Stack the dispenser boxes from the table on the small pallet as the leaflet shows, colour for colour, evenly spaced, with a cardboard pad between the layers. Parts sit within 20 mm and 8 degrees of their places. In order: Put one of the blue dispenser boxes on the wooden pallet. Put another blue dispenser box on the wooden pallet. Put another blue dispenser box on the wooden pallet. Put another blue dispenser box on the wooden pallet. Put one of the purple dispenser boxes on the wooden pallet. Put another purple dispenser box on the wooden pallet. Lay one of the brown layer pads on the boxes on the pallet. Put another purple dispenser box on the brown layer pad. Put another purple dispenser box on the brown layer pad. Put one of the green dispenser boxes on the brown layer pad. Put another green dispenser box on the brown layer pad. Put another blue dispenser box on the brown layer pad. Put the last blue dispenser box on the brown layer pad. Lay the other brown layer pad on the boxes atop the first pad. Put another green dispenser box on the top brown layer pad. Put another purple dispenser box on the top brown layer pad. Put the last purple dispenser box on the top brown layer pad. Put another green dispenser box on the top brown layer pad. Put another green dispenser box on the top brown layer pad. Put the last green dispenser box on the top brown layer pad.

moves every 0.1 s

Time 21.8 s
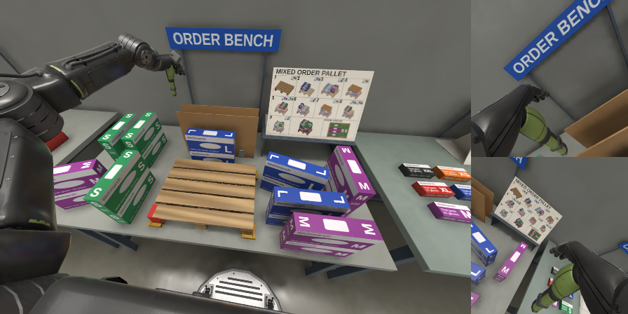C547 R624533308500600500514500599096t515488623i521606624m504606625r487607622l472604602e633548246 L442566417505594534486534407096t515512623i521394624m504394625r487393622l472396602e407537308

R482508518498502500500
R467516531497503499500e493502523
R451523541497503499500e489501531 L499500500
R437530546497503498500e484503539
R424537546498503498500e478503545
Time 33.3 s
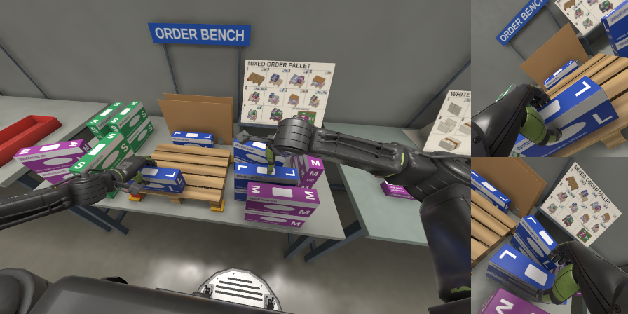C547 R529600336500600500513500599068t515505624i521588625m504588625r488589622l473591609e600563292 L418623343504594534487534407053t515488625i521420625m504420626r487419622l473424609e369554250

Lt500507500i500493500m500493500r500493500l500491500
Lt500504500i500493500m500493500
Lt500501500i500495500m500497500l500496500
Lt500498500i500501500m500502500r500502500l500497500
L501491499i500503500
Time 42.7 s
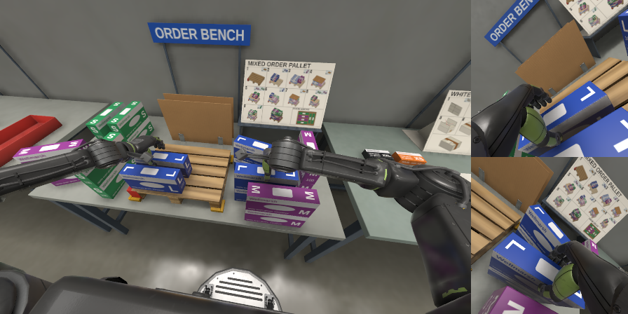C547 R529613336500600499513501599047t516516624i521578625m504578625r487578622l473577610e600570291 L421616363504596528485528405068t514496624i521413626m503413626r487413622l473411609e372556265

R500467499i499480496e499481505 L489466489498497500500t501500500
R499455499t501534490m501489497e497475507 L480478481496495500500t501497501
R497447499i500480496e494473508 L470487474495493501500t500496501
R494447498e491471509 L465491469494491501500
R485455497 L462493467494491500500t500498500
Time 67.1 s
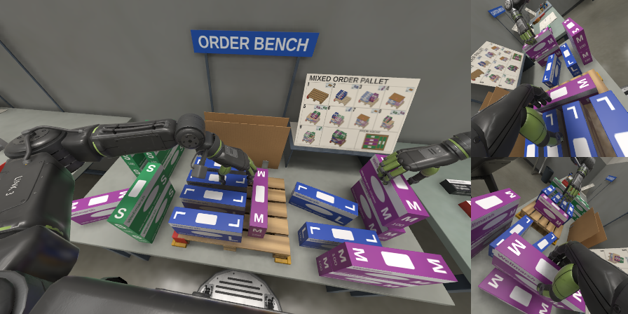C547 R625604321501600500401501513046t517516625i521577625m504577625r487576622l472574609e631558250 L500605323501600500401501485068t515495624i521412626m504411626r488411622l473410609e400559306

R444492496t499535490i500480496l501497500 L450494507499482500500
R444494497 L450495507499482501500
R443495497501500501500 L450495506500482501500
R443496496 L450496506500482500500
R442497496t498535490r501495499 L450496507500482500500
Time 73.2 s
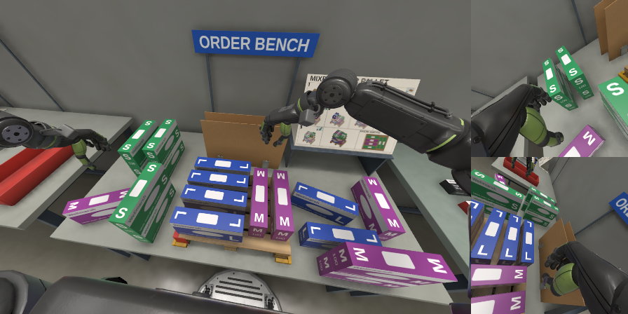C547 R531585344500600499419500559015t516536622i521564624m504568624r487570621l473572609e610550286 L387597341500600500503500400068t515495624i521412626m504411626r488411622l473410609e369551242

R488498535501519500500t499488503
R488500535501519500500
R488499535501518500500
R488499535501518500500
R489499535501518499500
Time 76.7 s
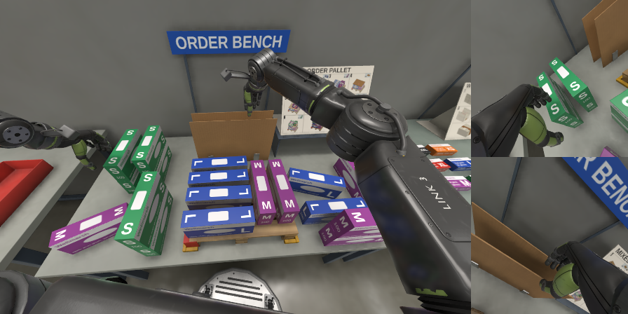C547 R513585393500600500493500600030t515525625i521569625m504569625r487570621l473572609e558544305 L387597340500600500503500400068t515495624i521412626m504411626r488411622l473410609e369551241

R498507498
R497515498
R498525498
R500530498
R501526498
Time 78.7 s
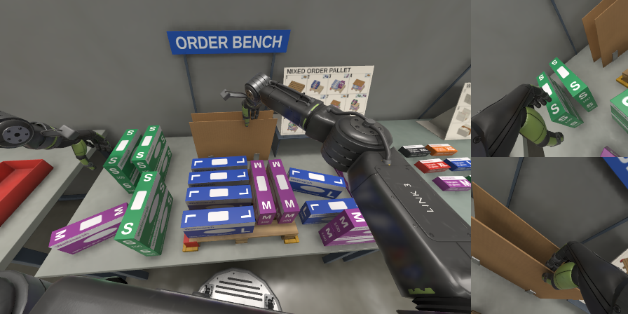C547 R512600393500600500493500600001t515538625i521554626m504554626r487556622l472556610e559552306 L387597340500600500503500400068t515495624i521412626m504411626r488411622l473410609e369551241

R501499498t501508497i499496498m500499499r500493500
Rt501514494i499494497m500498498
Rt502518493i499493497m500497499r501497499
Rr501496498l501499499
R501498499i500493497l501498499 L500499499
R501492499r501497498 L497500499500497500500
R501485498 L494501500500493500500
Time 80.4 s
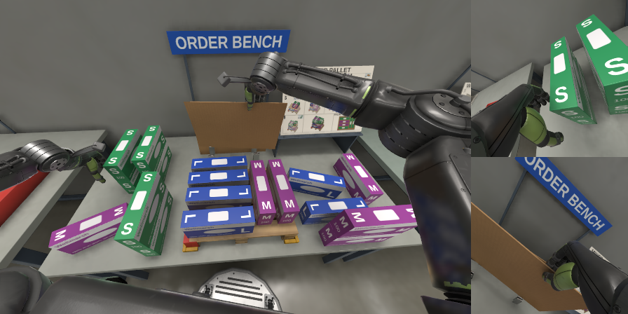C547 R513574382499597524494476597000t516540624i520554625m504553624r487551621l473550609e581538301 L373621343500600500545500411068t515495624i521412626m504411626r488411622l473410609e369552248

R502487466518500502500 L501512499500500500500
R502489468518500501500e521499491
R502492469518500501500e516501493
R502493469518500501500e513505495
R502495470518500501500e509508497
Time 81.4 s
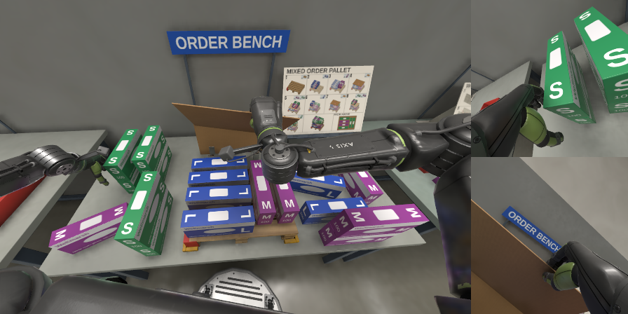C547 R515566352494557582497418556000t515540624i520554626m504553624r487551621l473550609e595546296 L373626344500600500545500411068t515495624i521412626m504411626r488411622l473410609e369552250

R501504478518500500500e493514505
R501505480518500500500e493514505
R501505483516500501500e492515505
R501505486513500501500e495519503 Le500499500
R501502490510500501500e498518501
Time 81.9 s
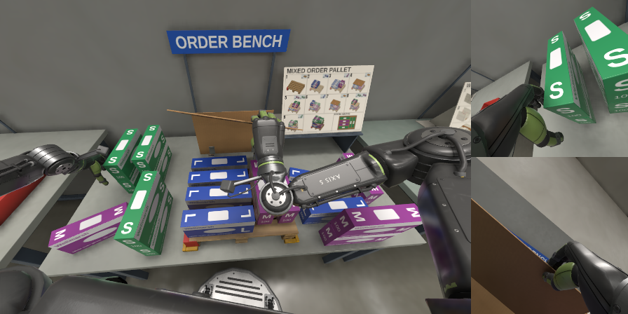C547 R515567343493530595499405530000t515540624i520554626m504553624r487551621l472550609e592554298 L373626344500600500545500411068t515495624i521412626m504411626r488411622l473410609e369552250

R501503494507500500500e499516500
R501501497
R501500498
R501498498
hold
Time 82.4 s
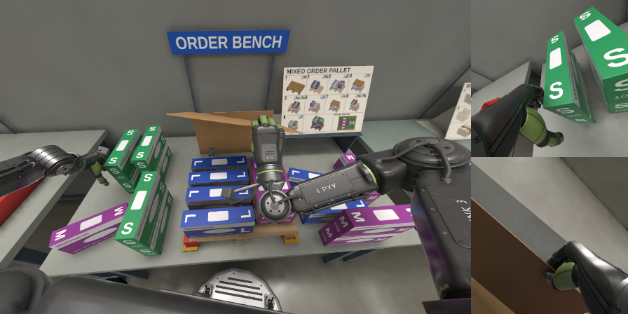C547 R515568341493524597499403524000t515540624i520554626m504553624r487551621l472550609e592558298 L373626344500600500545500411068t515495624i521412626m504411626r488411622l473410609e369552250

B499500500
B492498500
B479496500
Rt499514495 B464493500
B452490500
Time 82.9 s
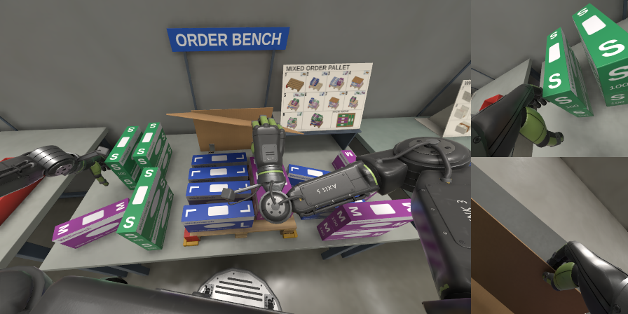C547 R516568340494525597499403525000t515540624i520554626m504553624r487551621l472550609e592558292 L373627342500600499545499411068t515495624i521412626m504411626r488411622l473410609e369552244

B445488500
B443488500
B446489500
B454491500
B465493499
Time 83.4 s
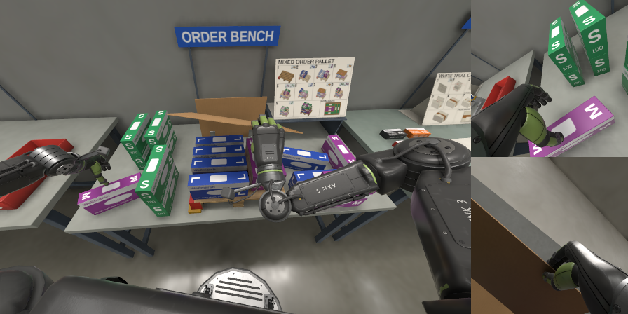C547 R515567342493524597499403524000t515540624i520554626m504553624r487551621l472550609e592558297 L373626344500600500545500411068t515495624i521412626m504411626r488411622l473410609e369553249

B479496500
hold
hold
hold
hold
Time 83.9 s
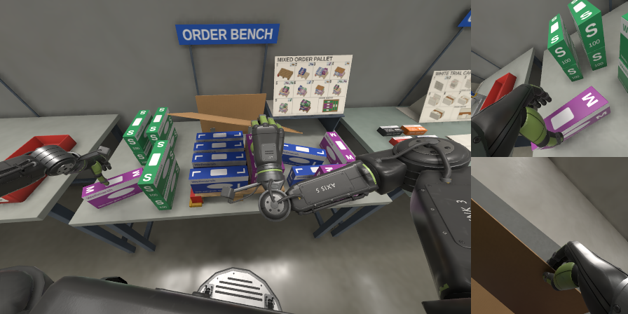C547 R515568342494524597499403524000t515540624i520554626m504553624r487551621l472550609e592558298 L373627344500600500545500411068t515495624i521412626m504411626r488411622l473410609e369553251

hold
hold
hold
hold
hold
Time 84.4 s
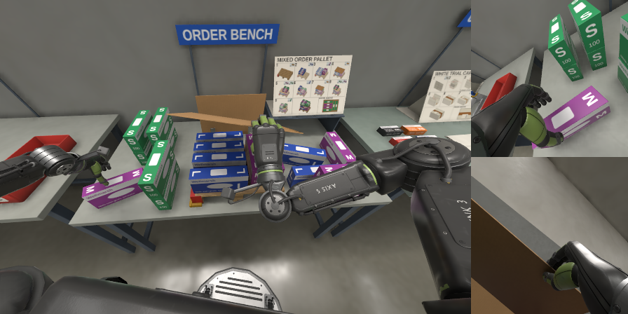C547 R516568341494524597499403524000t515540624i520554626m504553624r487551621l472550609e592558298 L373626344500600500545500411068t515495624i521412626m504411626r488411622l473410609e369552250

hold
R501504499
R501511499e503516498
R501520500500499500500e505529494
R501527502t498513495r500501500l501498499e504535492
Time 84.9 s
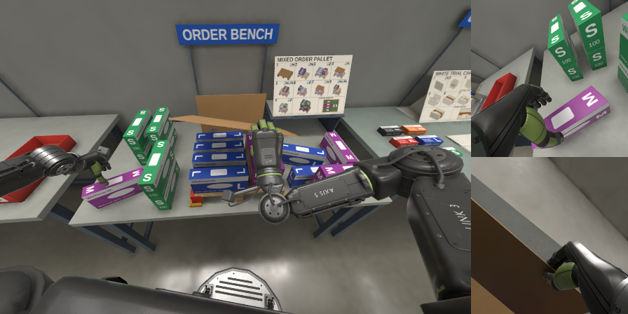C547 R515573342493525597498403525000t515540624i520554626m504553624r487551621l472550609e593564297 L373626344500600500545500411068t515495624i521412626m504411626r488411622l473410609e369552250

R502535502501498500500
R501542500
R501547497i500490496m501499500r500499500e498536489
R500549495500499500500e496538487
R501548495
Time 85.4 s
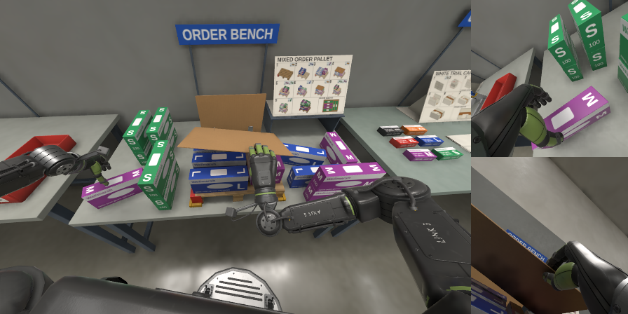C547 R516596342491524597498403524000t514540624i520554625m504553625r487551621l472550609e593583291 L373626344500600500545500411068t515495624i521412626m504411626r488411622l473410609e369552250

R501544495e495533485
R501537495
R502531495i500492497m500498499r501498499l500499500
R501523496
R501519497
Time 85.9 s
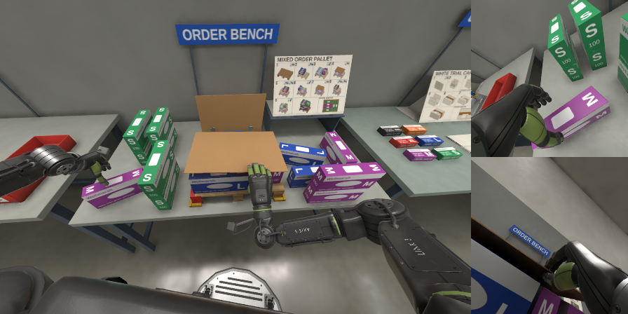C547 R516615340491524597498403524000t514539624i521553625m505553625r488552622l472549609e590596285 L373626344500600500545500411068t515495624i521412626m504411626r488411622l473410609e369552250

R500514498
R501512498t500511496i500495498
R501507498t500504499i500498500m500499500r500499500
R501503499t500499500i500501500m500501500r500501500l500501500
Rt500497500i500503500m500503500r500503500l501502500
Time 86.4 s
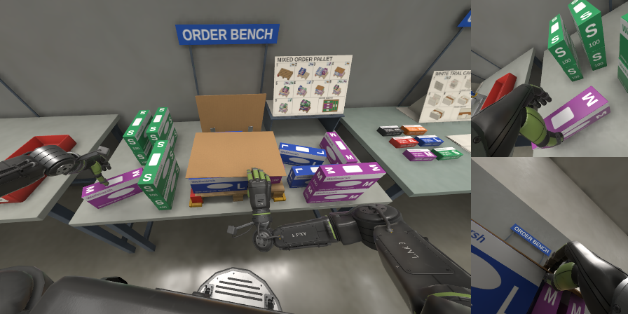C547 R516620340491523597498403523000t514539624i522554626m505554625r488552622l472549609e589599284 L373626344500600500545500411068t515495624i521412626m504411626r488411622l473410609e369552250

Rt500495500i500505500m500505500r500505500l501504500
Rt500487500i500514499m500515500r500513500l500522500
Ri500515499m500515500r500513499l500523499
Rt501492500i499511499m500510500r500511499l500512500
Ri499503500m500502500r500505500l500504500
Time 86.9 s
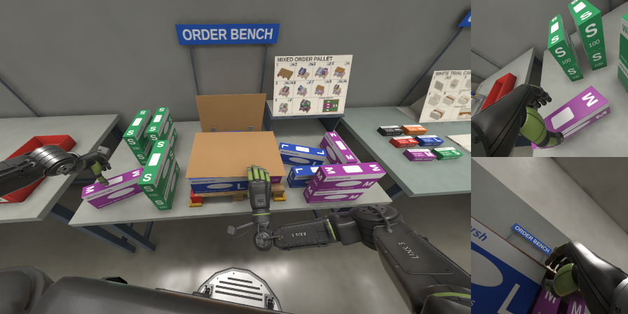C547 R516621340491524597498403524029t514526624i521570625m504570625r488567621l473571609e589599283 L373626344500600500545500411068t515495624i521412626m504411626r488411622l473410609e369552250

R501499497i500498501
R502499491m500498500
R503499484499500500500
R503499477e507509487
R503499474e507511485
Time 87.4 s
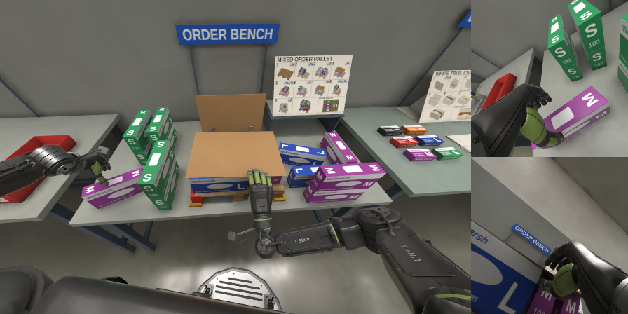C547 R516621335491525596498403525028t515525624i521568626m505568625r488569622l472571609e591601281 L373626344500600500545500411068t515495624i521412626m504411626r488411622l473410609e369552250

R503499477e505510488
R502499484e503507491
R501499492
hold
hold
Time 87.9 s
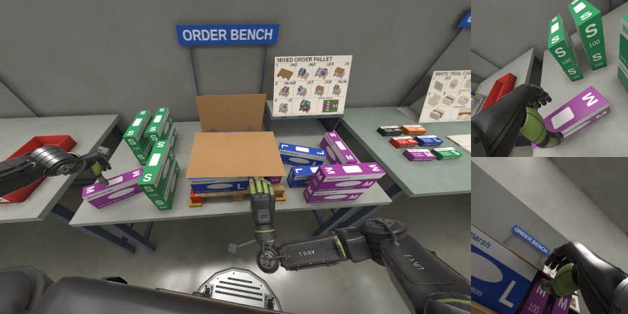C547 R517621327491525596498403525028t515525624i521568626m505568625r488569622l472571609e593604276 L373627344500600500545500411068t515495624i521412626m504411626r488411622l473410609e369552250

hold
L502506500500499500500
L503514500500498500500
L502523500500498500500
L501527500t500495500i500504500m500505500r500504500l500504500
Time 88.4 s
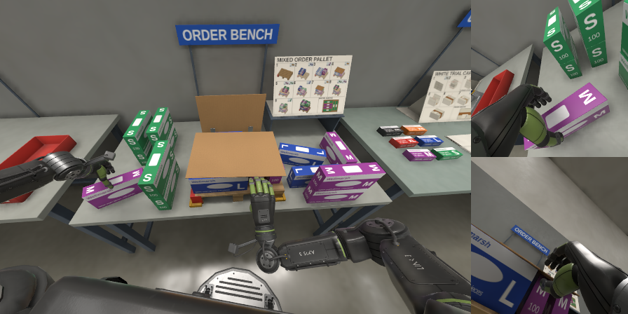C547 R517621327491525596498403525028t515525624i521568626m505568625r488569622l472571609e593604277 L374633344500600500547500412068t515495624i521412626m504411626r488411622l473410609e369554253

L501523500
L501515499t500495500i500504500m500505500r500504500l500504500
L501507498t500495500i500505500m500505500r500505500l499505500
L501501498m500505500r500505500l500505500
Lt500496500i500505500m500506500r500505500l500505500
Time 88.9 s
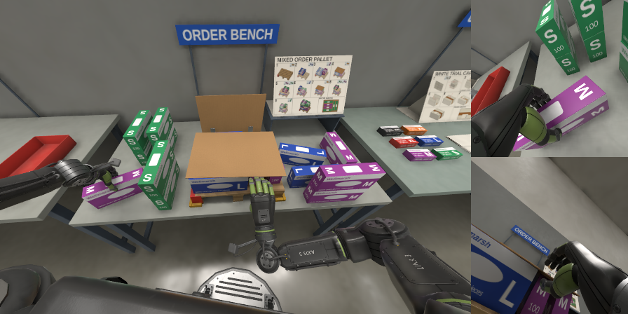C547 R517621327491525596498403525028t515525624i521568626m505568625r488569622l472571609e593604276 L374641344500600500547500412054t515488624i521419626m504419626r488418622l472418609e370555256

Lt500496500i500505500m500506500r500505500l500505500
Lt500496500i500505500m500500499r500505500l500505500
Lt500494499i500503499m500502499r500506500
R501495499 Lt501481497i500508499m500505499r500503499
R501486499 Lt502468492i499515497m500509498r500504499
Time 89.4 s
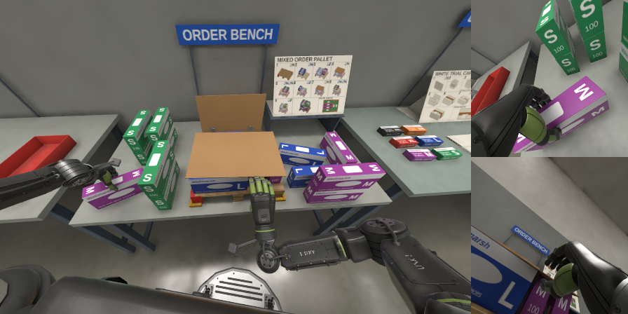C547 R517620327491525596498403525028t515525624i521568626m505568625r488569622l472571609e593604277 L374641344500600500547500412048t516485624i521422625m504422625r487423622l473423609e370555256

R504475502499500500500t500488500i500512500m499512501r500511500l500511500 L501494499t502465491i499517497m500509498r500505499l500502500
R511465508496500500500t500480500i500520500m500519501r500518500l500520499 L501486500t502465490i499519496m500511497r500505499
R522463516491500499500m500518500r500517500e527469505 L500473500m501512497
R533469522487501499500r500510500e535462501 L501461499l500502500
R540476525484501499500l500502500e538458494 L502450499
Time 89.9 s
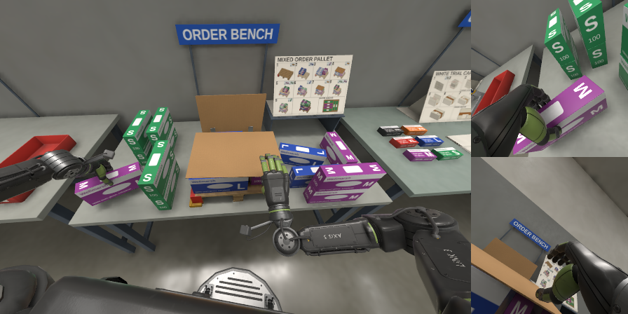C547 R527604335492540591497408540067t515506625i522588626m504588625r488588622l472591608e605591278 L374629344500600500547500412046t517484624i520422625m504423625r487423622l472424609e370553252

R543483525482500499500e537458487 L501444499
R543488522482500499500e535459482 L501443500
R544492520482501498500e531461479 L502444500
R544494517482501498500e527463477 L504443501t500466490l501502500
R545496514482501499500e524464475 L508444502
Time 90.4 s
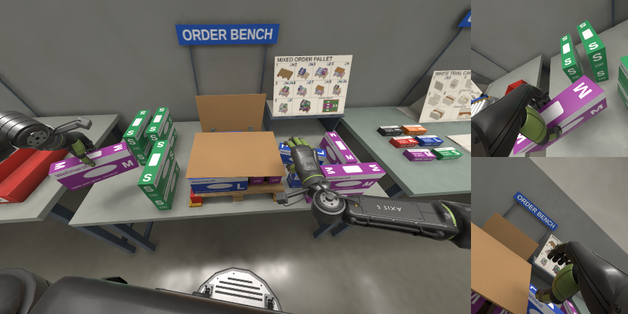C547 R550601346494568573494427568068t515505624i521588626m504588625r488588622l472591609e623569268 L375599345500600500548500412046t517484624i520422625m504423625r487423622l472425609e369551247

R545497511482501499500 L516447505500501501500
R546497509482501499500 L526451509500502501500
R546498505482500499500 L536462513500503500500t499466490i500519496
R547498502482500499500 L545474516500504500500
R547498500482501499500 L550486516500505500500
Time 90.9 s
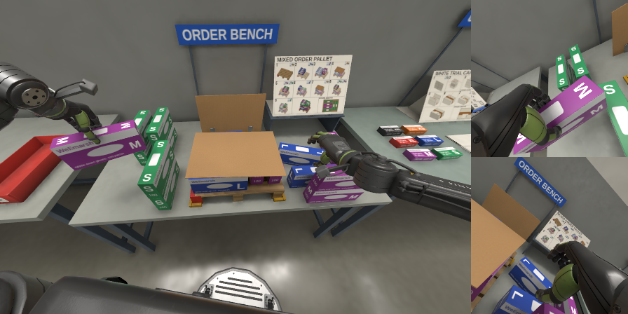C547 R574601348496588547493453588068t515505624i521588626m504588625r488588622l472591609e631555253 L392580351500600500543500410046t517484624i520422625m504423625r487423622l473425609e370552259

R546497497482501499500 L552494515500504500500
R546497494481501498500e504479484 L553498513500504500500
R547498491481501498500e502482488 L555500511500505500500
R546499488482501499500e502488488 L554500510500505500500t498466490i500519496e516500536
R545500485482500499500e502494489 L554500508500505500500e518499536
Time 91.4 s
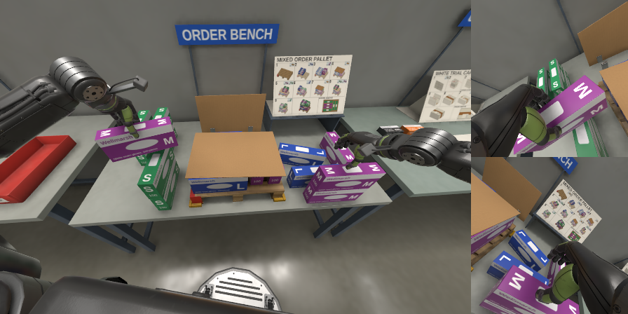C547 R598601344499599515493485599068t515505624i521588626m504588625r488588622l472591609e633546245 L420581358500600500535500406046t516484624i521422625m504423625r487423622l473425609e377553278

R539499485485500499500e501496493 L555499506500504500500e521499535
R528499487489500499500e500496497 L555500505500504499500e524500535
R516499491493500500500 L555500503501505499500e526500534
R506499496 L554500502501505500500e529501534
L554500499500505500500e532500533
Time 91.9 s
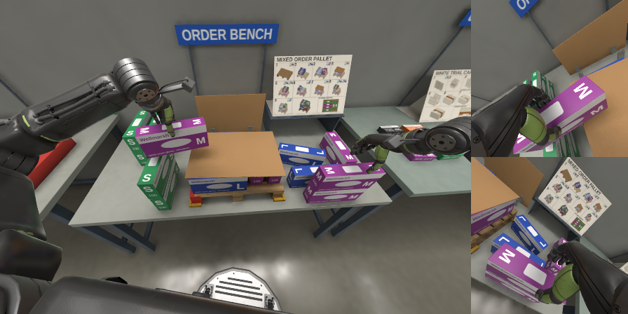C547 R608601339499600501493499600068t515505624i521588626m504588625r488588622l472591609e633544242 L450581360500600500527500404046t516484624i521423625m504423625r487423622l473425609e390553297

R499499499500500499500 L554500498500504500500e535498530
L554500496500504500500e535497528
L554500494500505500500e537498526
L554500492500505499500e539500524
L554500491500505499500e542500522
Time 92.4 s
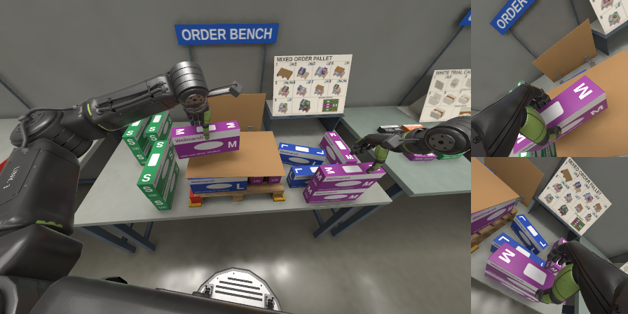C547 R608601339500600501493499600068t515505624i521588626m504588625r488588622l472591609e633544242 L476582358500600500520500402046t516484624i521423625m504423625r487423622l473425609e409552311

L553501490500504500500e541499519
L552502488500504500500t497466490r501505499l500502500e542497516
L552502486501505499500
L551504484501505499500
L548506484500504500500
